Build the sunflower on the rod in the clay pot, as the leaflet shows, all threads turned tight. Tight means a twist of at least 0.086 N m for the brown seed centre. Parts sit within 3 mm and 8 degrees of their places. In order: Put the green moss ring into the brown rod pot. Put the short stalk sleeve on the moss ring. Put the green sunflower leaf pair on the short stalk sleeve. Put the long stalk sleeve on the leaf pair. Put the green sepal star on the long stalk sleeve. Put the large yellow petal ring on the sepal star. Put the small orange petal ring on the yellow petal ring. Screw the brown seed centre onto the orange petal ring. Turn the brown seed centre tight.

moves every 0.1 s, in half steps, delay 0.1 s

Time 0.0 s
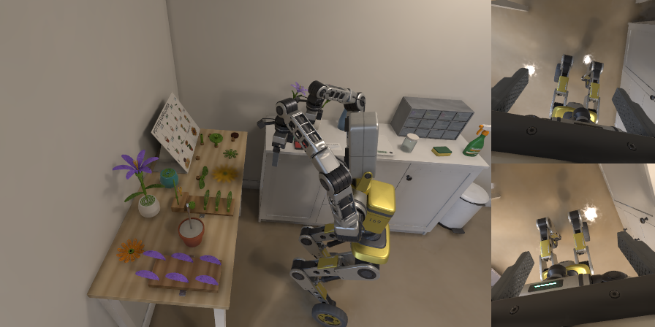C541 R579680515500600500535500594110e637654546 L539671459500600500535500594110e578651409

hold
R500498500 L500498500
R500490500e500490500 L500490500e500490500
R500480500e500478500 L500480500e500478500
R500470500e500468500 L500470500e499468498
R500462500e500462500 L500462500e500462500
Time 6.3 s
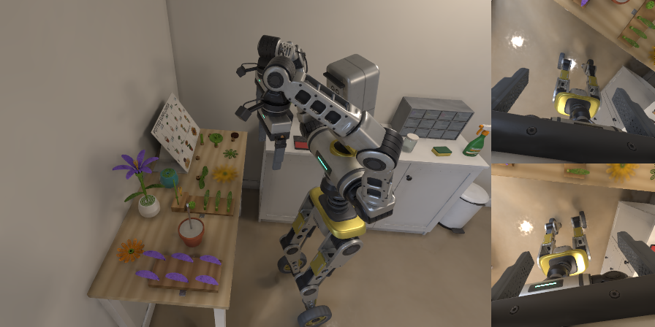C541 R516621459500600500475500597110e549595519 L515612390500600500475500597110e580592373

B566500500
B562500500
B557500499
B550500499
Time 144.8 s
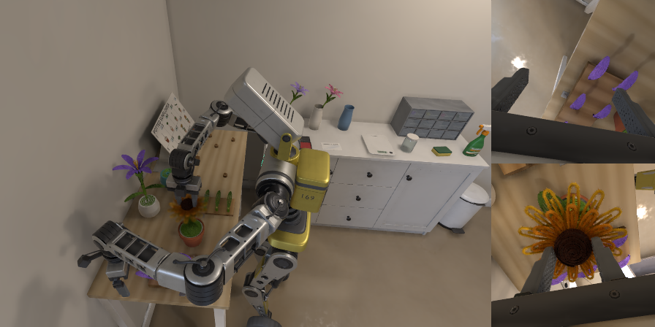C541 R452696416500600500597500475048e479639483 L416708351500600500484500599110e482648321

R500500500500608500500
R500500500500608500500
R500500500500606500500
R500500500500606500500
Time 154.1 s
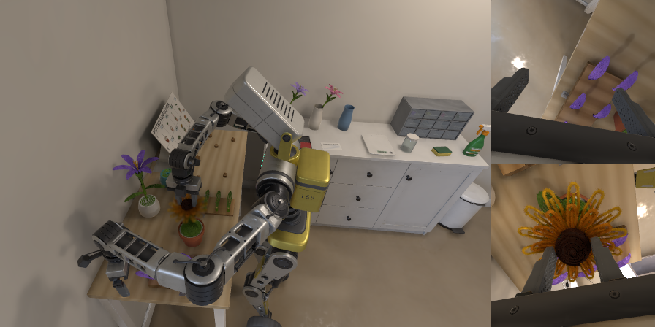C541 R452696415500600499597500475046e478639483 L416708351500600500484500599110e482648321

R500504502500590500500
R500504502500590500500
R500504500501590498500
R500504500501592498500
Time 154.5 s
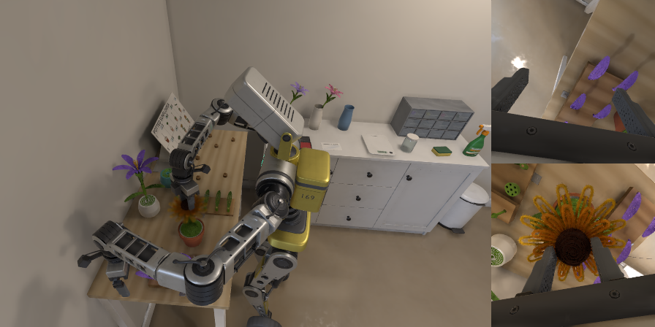C541 R452696416500600500562500421046e479636483 L416708351500600500484500599110e482648321

R500504500500578500500
R500504500500542500500
R500504500500514500500
hold
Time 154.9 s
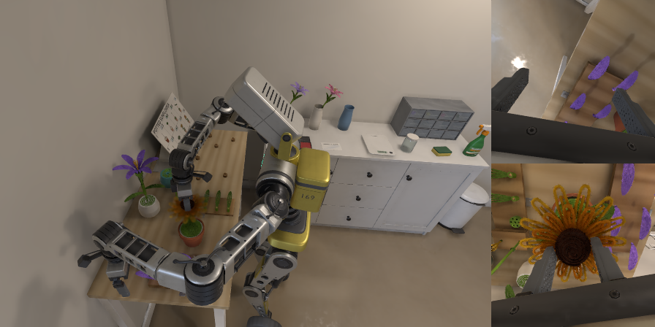C541 R452697415500600500523500403046e480634482 L416708351500600500484500599110e482648321

hold
R500506500
R500508500500506500500
R500508500500534500500
R500508500500564500500
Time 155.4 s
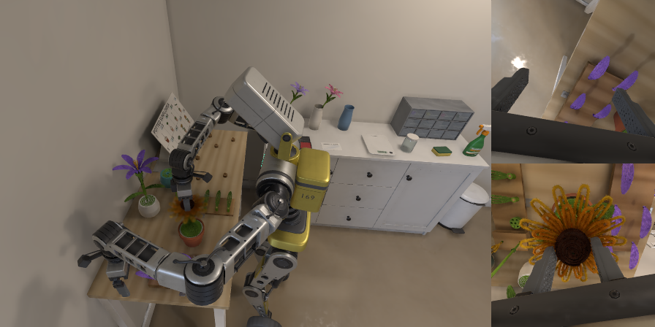C541 R452697415500600500521500402046e480634482 L416708351500600500484500599110e482648321

R500508500500580498500
R500508500500586498500
R500508500500586500500e510480491
R500508500500584500500
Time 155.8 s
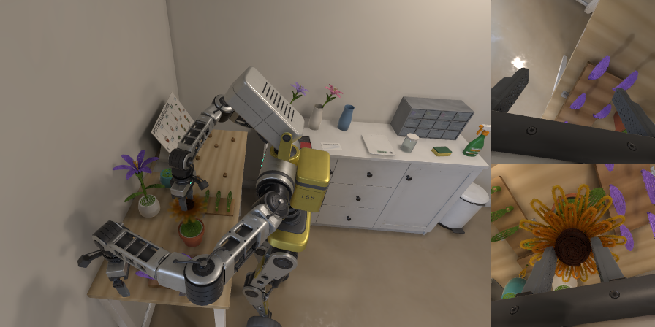C541 R452697416500600499468500405046e481632481 L416708351500600500484500599110e482648321

R500508500500584500500
R500508500500580500500
R500508500502552500500
hold
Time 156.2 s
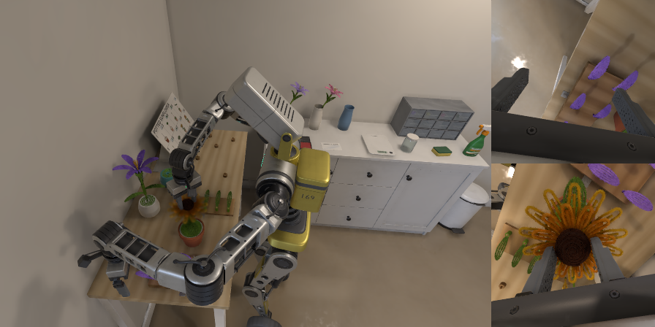C541 R452697416499600499420499440046e483627479 L416708351500600500484500599110e482648321

hold
hold
hold
R500506500500504498500
R500506500500528498500
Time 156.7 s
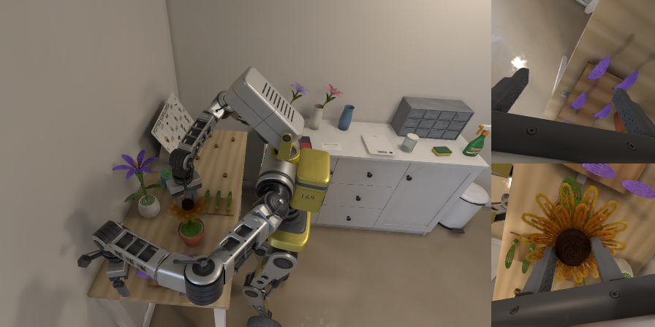C541 R452697416500600500415500447046e484627479 L416708351500600500484500599110e482648321

R500506500500554500500
R500506500500566500500
R500506500500568500500
R500506500500570500500
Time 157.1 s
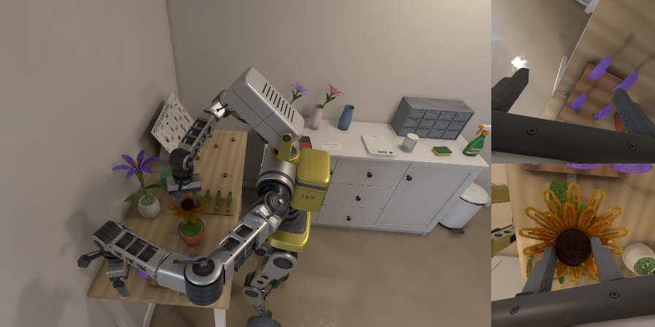C541 R452697416500600499402500483046e485625478 L416708351500600500484500599110e482648321

R500506500500566500500
R500506500500542500500
hold
hold
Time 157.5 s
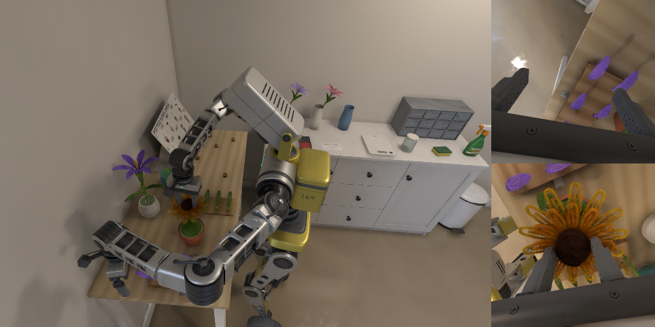C541 R452697416500600499402500520046e487622476 L416708351500600500484500599110e482648321

hold
R500500500
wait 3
R500500500500500500513
hold
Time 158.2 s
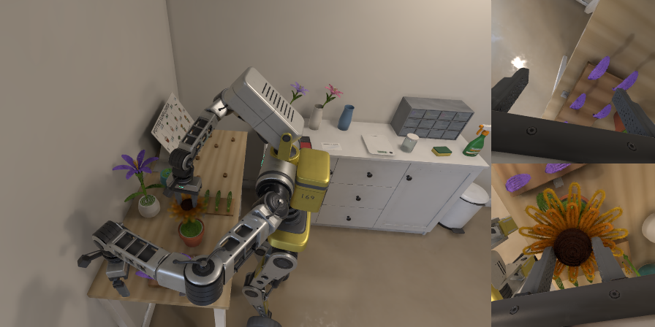C541 R452697416500600500402500520048e487622476 L416708351500600500484500599110e482648321

hold
hold
R500500500500498500500
R500502500500464500500
R500506500500422500500
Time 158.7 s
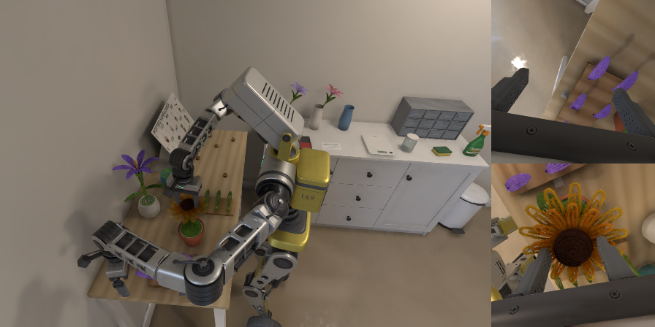C541 R452697416499600500401500517060e487622476 L416708351500600500484500599110e482648321

R500506500502400500500
R500502500500396500500
R500498500500394500500
R500498500500394500500
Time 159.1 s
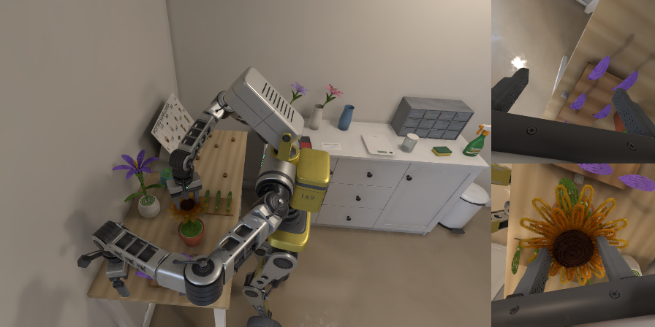C541 R452697415500600499415500447060e484627479 L416708351500600500484500599110e482648321

R500500500500394500500
R500500500500394500500
R500500500500394500500
R500498500500394500500
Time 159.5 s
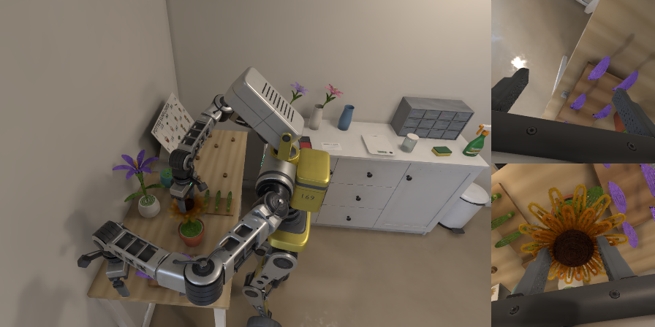C541 R453697416500600500478500403060e481631481 L416708351500600500484500599110e482648321

R500498500500394500500
R500500500500394500500
R500500500500392500500
R500498500500392500500
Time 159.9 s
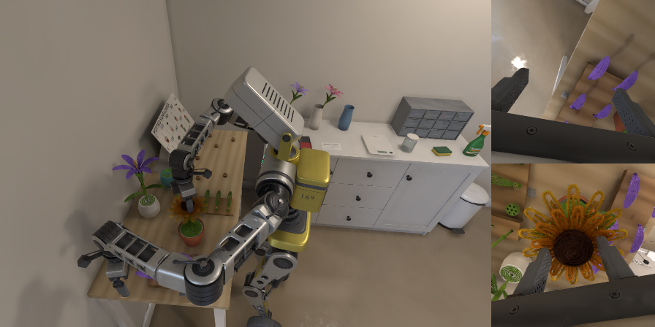C541 R452697416500600500553500415060e480636482 L416708351500600500484500599110e482648321

R500500500500394500500
R500500500498394500500
R500500500500394500500
R500498500500394500500
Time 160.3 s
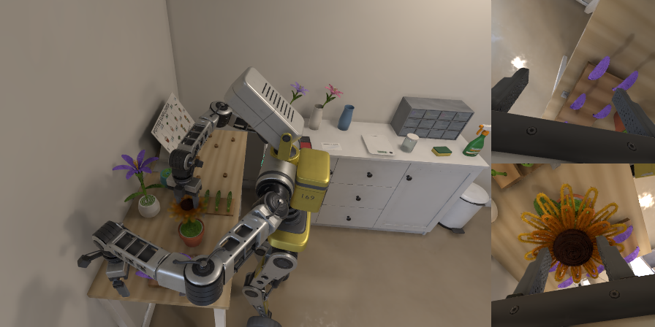C541 R452697416500600500598500478060e478639483 L416708351500600500484500599110e482648321

R500498500500394500500
R500500500500394500500
R500500500500394500500
R500500500500394500500
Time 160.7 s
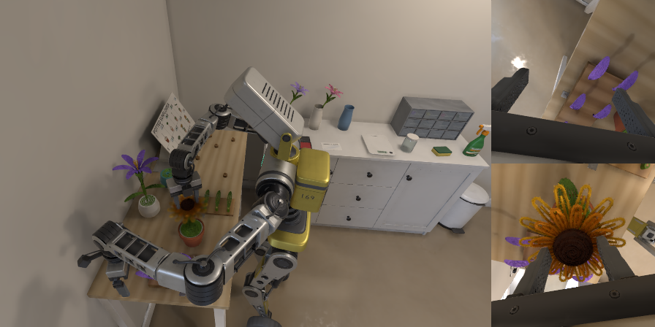C541 R452697416500600500585500553060e477642483 L416708351500600500484500599110e482648321

R500498500500394500500
R500498500500396500500
R500500500500428500500
R500502500500470500500
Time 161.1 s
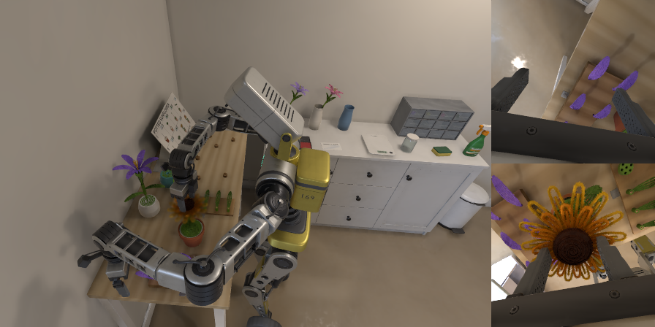C541 R452696416500600500526500597060e477645483 L416708351500600500484500599110e482648321

hold
hold
R500500500500500500497
hold
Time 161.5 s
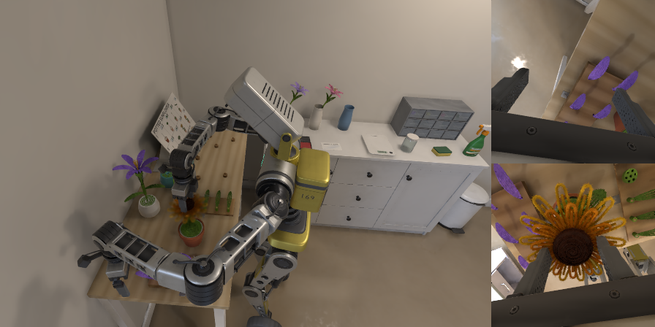C541 R452696416500600500520500598060e477645483 L416708351500600500484500599110e482648321

R500498500500500500497
hold
R500500500500500500497
hold
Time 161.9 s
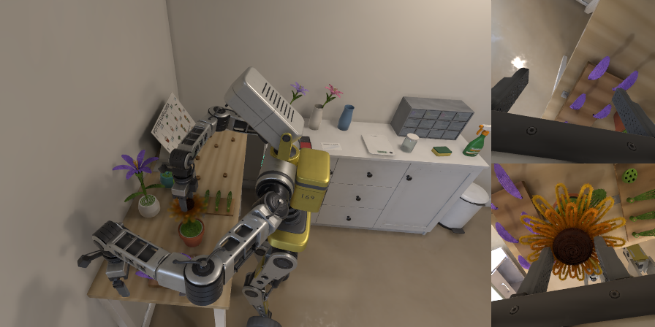C541 R452696416500600500519500598052e477645483 L416708351500600500484500599110e482648321

R500500500500500500497
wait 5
R500502500
R500504500
R500506500500512500500
R500506500500540500500
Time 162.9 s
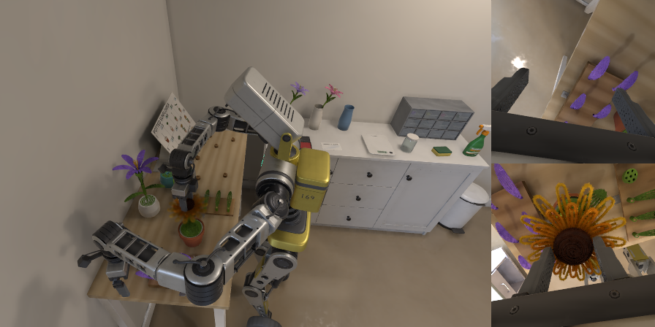C541 R452696416500600500520500598051e477645483 L416708351500600500484500599110e482648321

R500504500500562500500e502490500
R500504500500572500500
R500504500500574500497
R500504500500574500500
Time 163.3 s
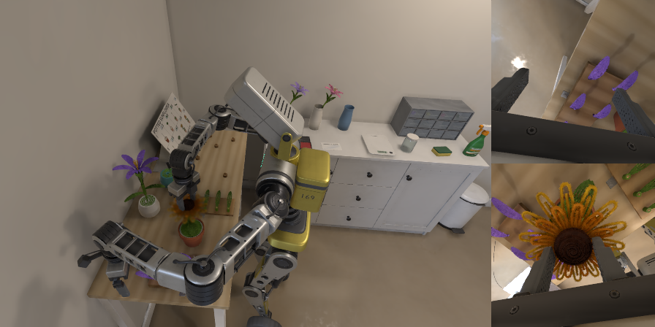C541 R452696415500600500560500580050e477643483 L416708351500600500484500599110e482648321

R500504500500562500500
R500504500500534500500
R500504500500512500497
hold
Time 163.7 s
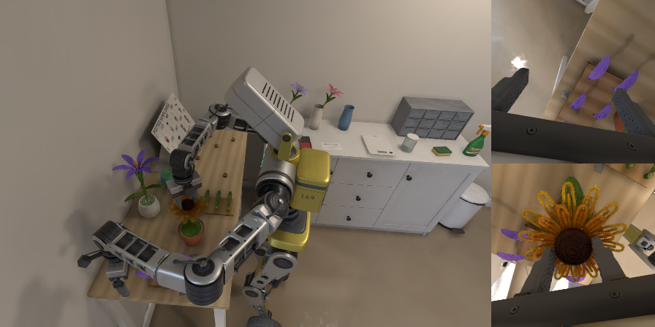C541 R452696415500600500584500555048e477642483 L416708351500600500484500599110e482648321

hold
R500504502500500500497
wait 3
R500506500500506500500
R500506500500534500500
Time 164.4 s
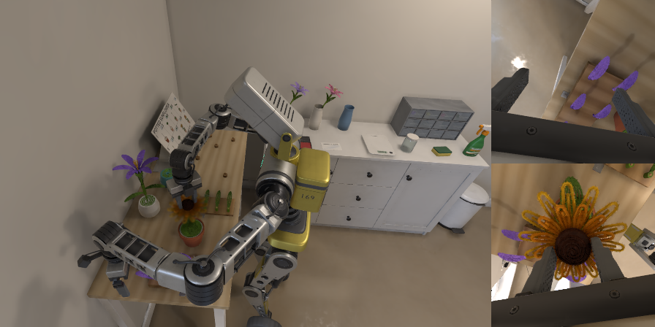C541 R452696415500600500584500554046e477642483 L416708351500600500484500599110e482648321

R500506502500564498500
R500506502500580498500
R500506502502586500500
R500506502502586500500
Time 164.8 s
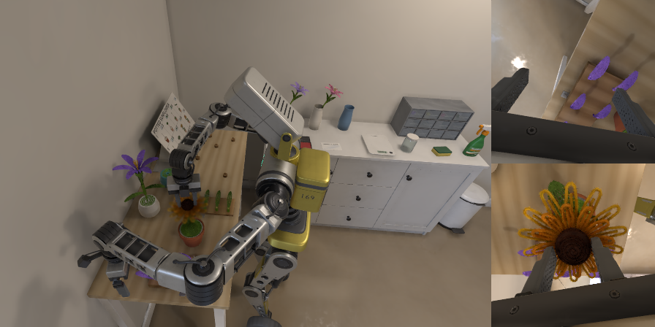C541 R452697415500600499599500511046e478641483 L416708351500600500484500599110e482648321

R500506500500586500500
R500504502500586500500
R500504502500580498500
R500504500501550498500
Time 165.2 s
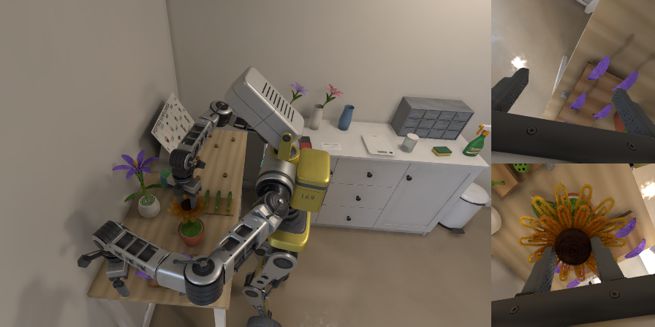C541 R452697416500600500587500451046e478639483 L416708351500600500484500599110e482648321

R500504500502520500500
hold
R500504502500500500500
hold
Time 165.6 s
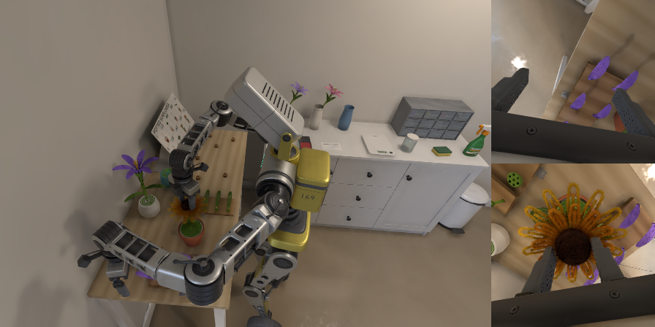C541 R452697415500600500578500438046e479638482 L416708351500600500484500599110e482648321

hold
R500506500
R500506500500506500500e501494498
R500506502500534500500
R500506502500564500500
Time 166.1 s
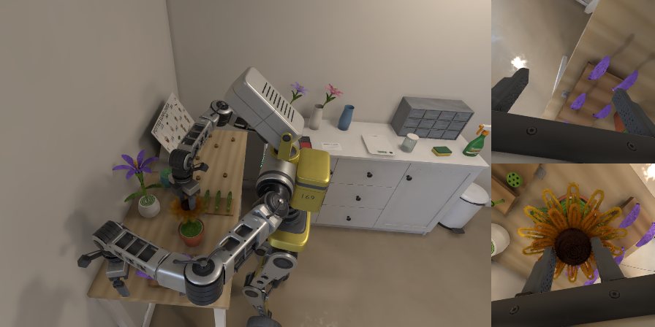C541 R452697415500600500577500437046e479638482 L416708351500600500484500599110e482648321

R500506500500580500500
R500506500501586498500
R502506500500586498500
R502506500500584500500
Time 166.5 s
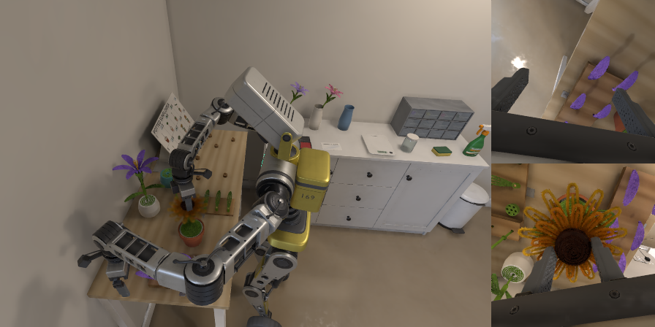C541 R452697416500600500535500406046e480635482 L416708351500600500484500599110e482648321

R502506500500584500500
R502506500500580500500
R502506500500552498500
hold
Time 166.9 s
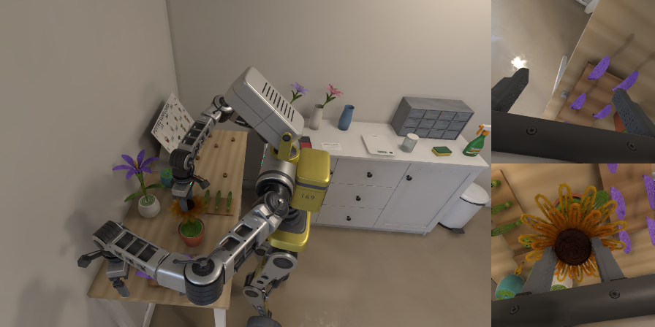C541 R452697416499600500476500403047e481632481 L416708351500600500484500599110e482648321

hold
R498504500500502500497
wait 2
R500506500
R500508500500504500500
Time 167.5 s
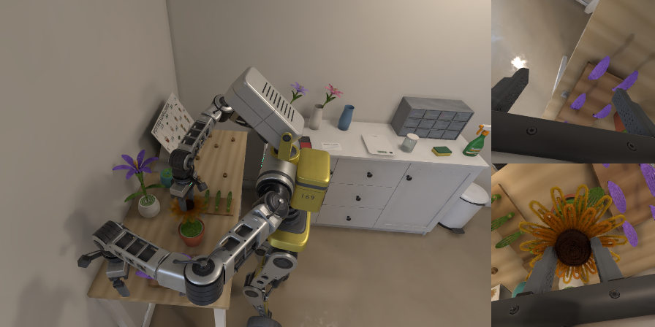C541 R452697415500600499467500406045e481632481 L416708351500600500484500599110e482648321

R500508500500518500500
R500508500502534500500
R498506500502544500500
R498506500500544500500
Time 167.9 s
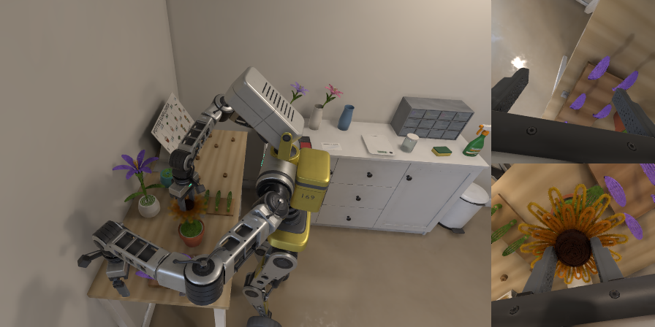C541 R452697415500600500452500412045e481631481 L416708351500600500484500599110e482648321

R500506502500528500500
hold
hold
R500500500500500500500
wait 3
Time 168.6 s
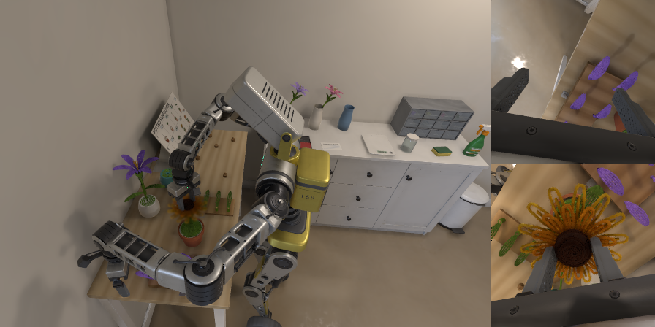C541 R452697416500600500439500421046e482630480 L416708351500600500484500599110e482648321

R500500500500500500514
hold
hold
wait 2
R500488500
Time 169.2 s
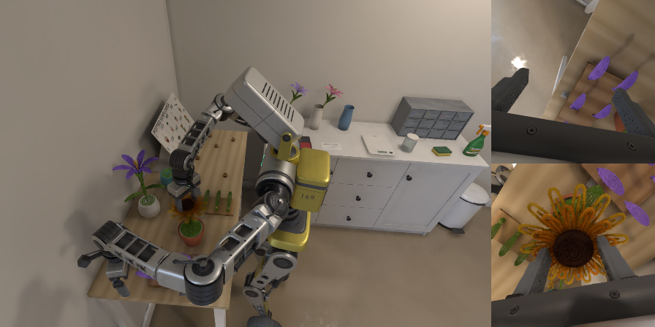C541 R452697416500600500439500421060e482630480 L416708351500600500484500599110e482648321

R502474500
R502466501
R506464507
R514462525500498500500
